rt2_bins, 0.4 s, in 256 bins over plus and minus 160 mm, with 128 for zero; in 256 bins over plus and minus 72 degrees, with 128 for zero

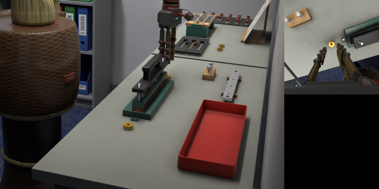R 490 238 90, 1 0 -100, -8 -100 0, 37. Base. Camera 1203 -1258 574, -45 82 -36, 87 49 5

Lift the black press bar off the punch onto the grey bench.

0 133 105 183 128 128 112 166 128 128 128
